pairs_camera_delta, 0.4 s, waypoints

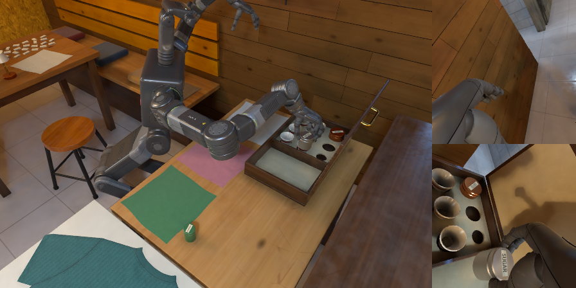R 345 -30 1121, 4 87 49, 100 -7 5, 46, tips 16 18 124, 24 79 125, 6 78 125, -10 42 56, -22 41 51. L 144 -579 1466, 2 75 66, -100 5 -3, 96, tips 15 12 123, 21 -106 124, 4 -106 125, -13 -107 122, -28 -104 102. Base. Camera 899, -2 -75 -67

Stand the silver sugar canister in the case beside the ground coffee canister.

R: position x=+127 y=-37 z=+68 rotation rx=-0.6 ry=-9.2 rz=-9.1 grip=-14 thumb thumb_x=+1 thumb_y=+11 thumb_z=-1 index index_x=-1 index_y=-6 index_z=-1 middle middle_x=+0 middle_y=-5 middle_z=-1 ring ring_x=+0 ring_y=-1 ring_z=+1 little little_x=+0 little_y=+0 little_z=+0 | L: position x=+0 y=+0 z=+1 | base forward=+0 left=+0 turn_left=+0.0
